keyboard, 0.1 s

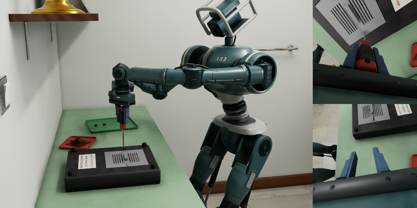R -158 428 1735, 19 65 -74, -97 -1 -26, 36. L -150 449 1478, 0 100 0, -81 0 59, 31. Base. Camera 659, 0 25 97, 100 1 0

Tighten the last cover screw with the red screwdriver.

L> a1 w1 e12 x31
